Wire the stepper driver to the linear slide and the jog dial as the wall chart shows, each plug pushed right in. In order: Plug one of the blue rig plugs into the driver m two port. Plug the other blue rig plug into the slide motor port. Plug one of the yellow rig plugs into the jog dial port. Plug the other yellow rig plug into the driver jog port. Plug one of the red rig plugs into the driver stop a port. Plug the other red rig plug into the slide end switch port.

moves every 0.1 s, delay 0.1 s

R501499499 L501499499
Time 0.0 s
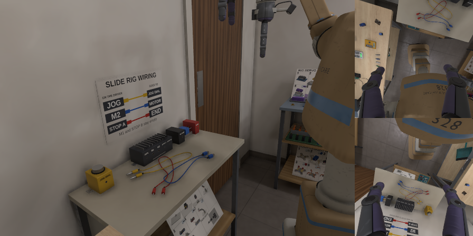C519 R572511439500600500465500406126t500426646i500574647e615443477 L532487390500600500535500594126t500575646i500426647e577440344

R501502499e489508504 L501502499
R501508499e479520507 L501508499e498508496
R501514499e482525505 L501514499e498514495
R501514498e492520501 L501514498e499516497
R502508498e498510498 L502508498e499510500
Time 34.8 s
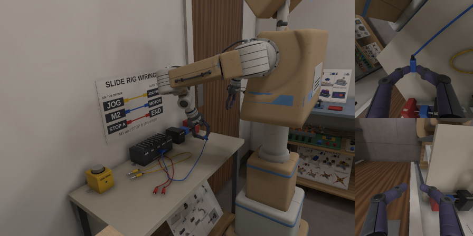C519 R575599577480598509441496420026t500478645i500520646e629505593 L528616508539590519415543470006t500511645i500488646e491532444

R475503464490493515500 L497498506504481494500e495509483
R474503463489493516500 L497498506504481494500
R473503462489494515500 L497498506505481495500
R472503462488494515500e499520501 L497498506505481495500
R472503461487494515500e496523498 L497498506506481495500
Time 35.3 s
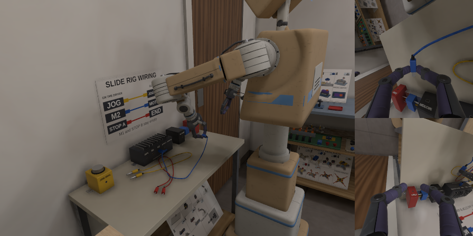C519 R561601558457589488455467417028t500477646i500522647e631514594 L526616512538584539437555445006t500511645i500488646e489538434

R472503463486495514500 L498498505506481495500
R471503462486495514500 L498498506506481496500
R471504462486495513500 L498499506506481496500
R470507462486496511500 L498498506506482497500
R470511465488497509500 L498498505506483497500
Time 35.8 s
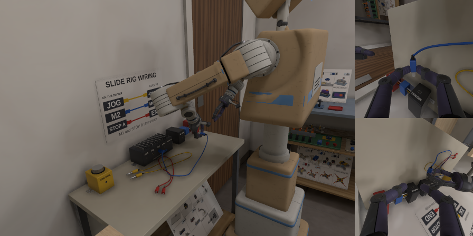C519 R545603538440572464473440425028t500477646i500522647e627527593 L524615517528576559463565433006t500511645i500488646e490546425

R475513473493498506500e477524488 L499498504505486498500
R481512482e479516489 L499499503504489499500
R490508490499500501500e487509493 L500498501503494500500
Re495504497 L501498500
hold
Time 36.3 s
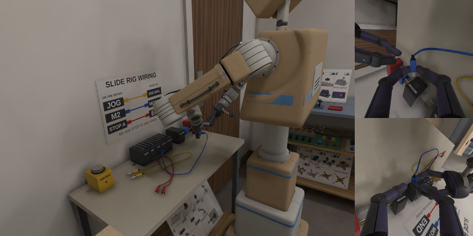C519 R533609525436562454481430432028t500477646i500522647e617538588 L523615519516571569480571432006t500511645i500488646e492552420

L502499500500500500500
hold
hold
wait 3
R502499500
L501498500
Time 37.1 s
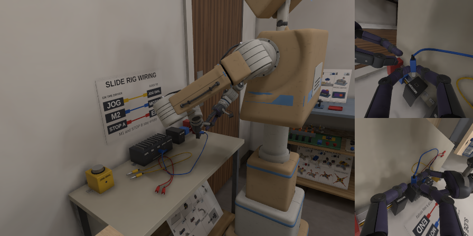C519 R534609525436562454481429432028t500477646i500522647e617538587 L523615520515570569480571432006t500511645i500488646e492552420

R501499500
hold
L501499499
hold
B500507500
B500520500
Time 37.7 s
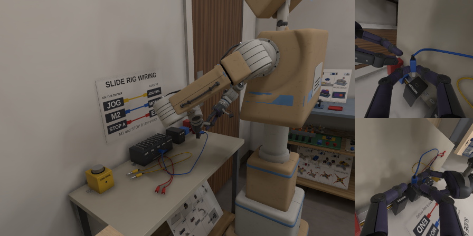C519 R534609526436562454481429432028t500477646i500522647e618538588 L523615520515570569480571432006t500511645i500488646e492552420

B500528500
B500526500
B500515500
hold
hold
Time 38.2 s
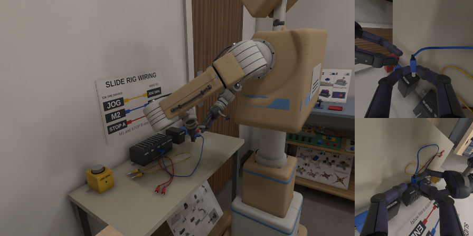C519 R526609516436562455481430431028t500477646i500522647e611538579 L516615510516570570481571433006t500511645i500488646e486552412

hold
hold
hold
hold
hold
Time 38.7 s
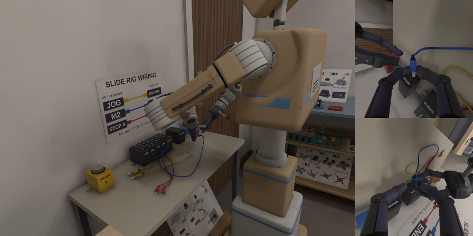C519 R527609517436562454481429432028t500477646i500522647e611538579 L517615511515570569480571432006t500511645i500488646e486552412

hold
hold
hold
R493505493
R486512488501500501500t500506500i500495500
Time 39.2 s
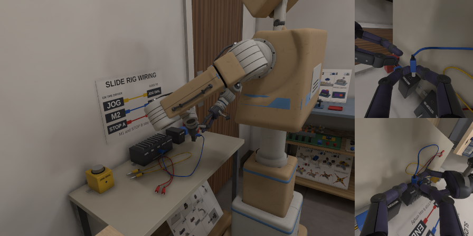C519 R527609518436562454481429432028t500477646i500522647e611538579 L517615512515570569480571432006t500511645i500488646e486552412

R485513487
R488510489501501501500t500506500i500495500
R494506494t500506500i500495500
R498502498t500506500i500495500
Rt500500499i500495500
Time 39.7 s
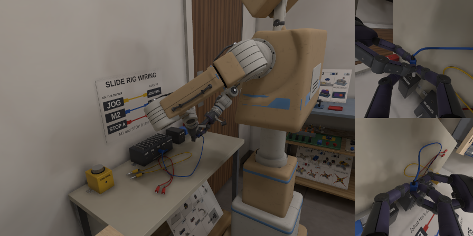C519 R521615513435561455481430431015t500484646i500516647e605543575 L517615511515570569480571432006t500511645i500488646e486552412

R501498499t500505497i500493497
Rt500515493i500480490
Rt500524489i500470483
Rt500525487i500467481
hold
hold
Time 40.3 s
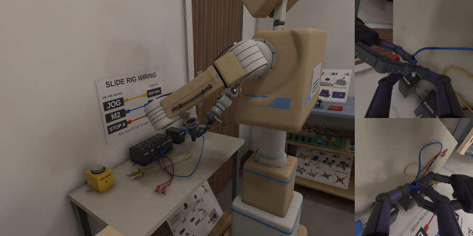C519 R521615513435561455481430431010t500487645i500513646e605543575 L517615512515570569480571432006t500511645i500488646e486552412

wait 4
L500499499t500488495i500519492
L500498499t500501500i500501500
Lt500502500i500498500
R501498499 Lt500504500i500496500
Lt500510500i500491500
L499498498t500510500i500490500
L492490493i500494500
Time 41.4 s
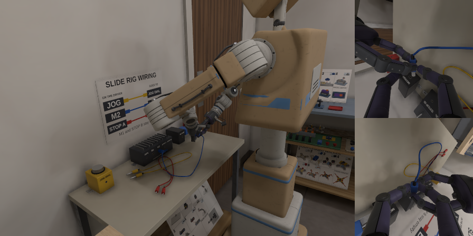C519 R521615513435561455481430431009t500487645i500513646e605543574 L517615511515570569480571432017t500517646i500483647e486552412

L483481485
L474477475497501502500
L470477466493503504500
R500500501504502499500 L470482460488505506500
R499502503508504498500 L473488457484506508500
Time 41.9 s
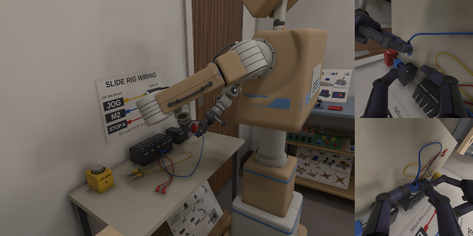C519 R521615513435561455481430431009t500487645i500513646e605543574 L508608504515572567478569431030t500524646i500477647e481543403

R498503505511505496500 L475491456483507509500e490467494
R498504507514507495500 L476492456483507510500e492470495
R497505507516508494500 L475492454483507511500e494472495
R497505507515508493500 L476493455484507511500
R497504508516508493500 L475492455484508512500
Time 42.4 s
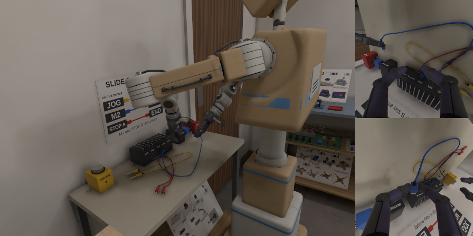C519 R520617516436571473471444422009t500487645i500513646e598541572 L494603481508589545462545419030t500524646i500477647e476528397

R497505508516508492500e468493479 L477493456485508513500
R497505508515509492500e467495475 L478493458486508513500e499476497
R496505508515509491500 L479493460486507512500
R496505508515509491500 L483493467489506510500e499474500
R495505509515509491500 L487495474492505508500e501478500
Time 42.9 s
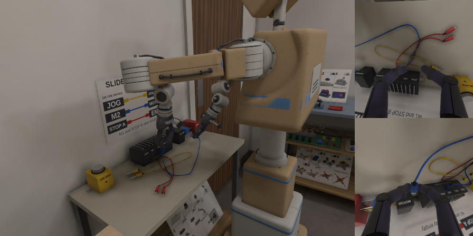C519 R517622521445583505453474416009t500487645i500513646e584539561 L480600456491598519443511418030t500524646i500477647e476517393

R493508511513508491500 L494497486495503505500e500487502
R489511514512507491500 L499498495
R486511515508505494500
R487510513
R493505508
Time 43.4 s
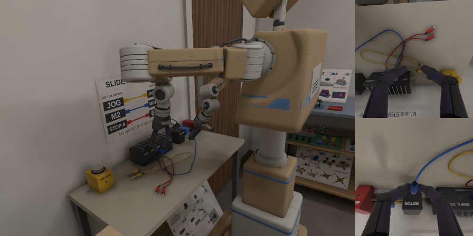C519 R512627528459586529441499420009t500487645i500513646e573540545 L476598449485598512439500421030t500524646i500477647e476511392

R498501503500500500500
hold
hold
hold
hold
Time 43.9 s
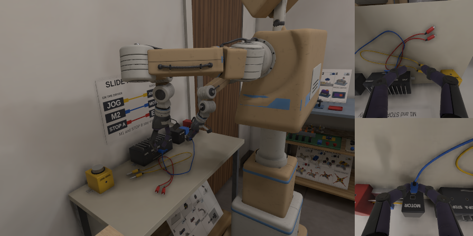C519 R509628530460587530440500420009t500487645i500513646e572541543 L476598449485598512439500421030t500524646i500477647e476511393

hold
hold
hold
R503499500
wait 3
R497498505500499500500
R493497509501498500500t500523488i500467480
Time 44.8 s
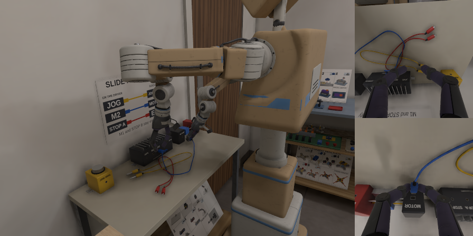C519 R510628530460587530440500420009t500487645i500513646e572541544 L476598449485598512439500421030t500524646i500477647e476511393

R492497510501498500500
R493497508
R495497506
R497498504
R498498503
